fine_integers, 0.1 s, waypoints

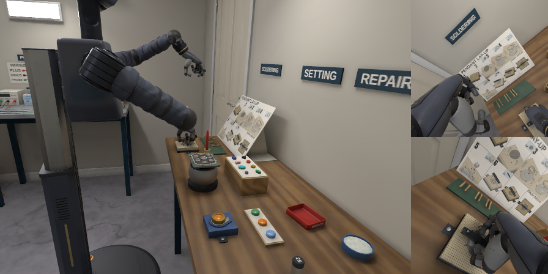R 467 139 33, 0 3 -100, 98 -20 -1, 12, tips 18 28 107, 17 66 108, 6 43 74, -10 41 64, -21 40 57. L 529 200 373, 0 0 -100, -96 26 0, 19, tips 17 -23 106, 17 -70 107, 6 -43 74, -10 -40 66, -21 -39 60. Base. Camera 41 -1014 464, 40 86 -31, 91 -41 3
46737,13874,3289,-24147,-19732,-241,1155,1764,2803,10668,1731,6585,10811,635,4331,7373,-998,4118,6417,-2144,3964,5689,52913,20032,37286,19066,-24957,19,1853,1687,-2326,10629,1689,-7014,10720,617,-4345,7429,-994,-4048,6608,-2148,-3906,5974,0,0,0

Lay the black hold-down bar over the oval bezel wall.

46598,13783,5178,-24245,-19809,-93,1117,1761,2717,10745,1720,6567,10801,573,4332,7325,-996,3996,6555,-2167,3965,5961,52949,19985,37218,19217,-24866,-78,1839,1671,-2391,10618,1624,-7019,10716,616,-4345,7269,-996,-4051,6616,-2103,-3899,5803,31,-1,-4
